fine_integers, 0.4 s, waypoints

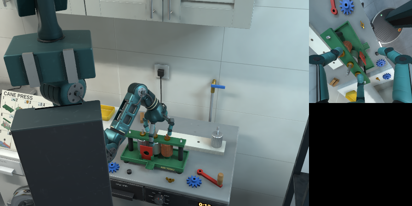R 305 -321 1057, -1 -1 -100, -2 100 -1, 99, tips 0 -58 153, 50 29 152, -50 29 152. Base. Camera -782 -109 1929, 83 -16 -54, -20 -98 -2
30457,-32107,105651,379,-31323,102,9888,0,-5825,15254,4980,2875,15237,-4977,2874,15225,0,0,0

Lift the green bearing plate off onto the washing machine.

38033,-33300,104719,344,-31359,16,9941,0,-5763,15244,5004,2907,15237,-5002,2906,15224,-5,1,-5
